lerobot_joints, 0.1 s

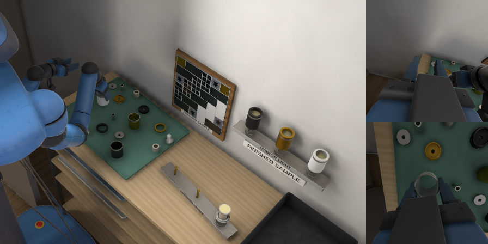R joints -38 33 82 -7 -98 23, 569 129 91, 30 8 -95, 21 -98 -1, 57. L joints 7 -11 142 0 -60 0, 518 272 232, 94 12 -32, 12 -99 0, 42. Torso joints 680. Base. Camera -368 -1126 1573, 54 42 -73, 68 -73 8
{"right_j1.pos": -37.8, "right_j2.pos": 33.3, "right_j3.pos": 81.9, "right_j4.pos": -7.1, "right_j5.pos": -98.5, "right_j6.pos": 23.4, "right_grip.pos": 60, "left_j1.pos": 7.5, "left_j2.pos": -10.9, "left_j3.pos": 142.4, "left_j4.pos": 0.4, "left_j5.pos": -60.0, "left_j6.pos": -0.1, "left_grip.pos": 44, "t1.pos": 680.4, "forward.pos": 0.0, "left.pos": 0.0, "turn_left.pos": 0.0}

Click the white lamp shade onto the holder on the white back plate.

{"right_j1.pos": -34.6, "right_j2.pos": 28.9, "right_j3.pos": 93.6, "right_j4.pos": -7.0, "right_j5.pos": -102.4, "right_j6.pos": 22.3, "right_grip.pos": 47, "left_j1.pos": 7.4, "left_j2.pos": -10.9, "left_j3.pos": 142.5, "left_j4.pos": 0.2, "left_j5.pos": -60.1, "left_j6.pos": 0.0, "left_grip.pos": 44, "t1.pos": 680.4, "forward.pos": 0.0, "left.pos": 0.0, "turn_left.pos": 0.0}
